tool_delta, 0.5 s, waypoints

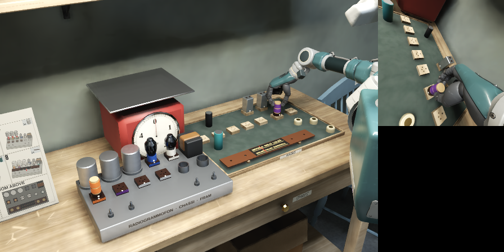R 339 702 1416, 1 100 1, -93 1 36, 21, tips 15 29 124, 24 65 125, 6 64 125, -10 40 66, -21 39 59. Base. Camera 779, -1 49 87, 100 3 0

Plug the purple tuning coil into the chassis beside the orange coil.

R519504477500500500484t500511498i500495499m499495499r500500495l501500495 B500500500
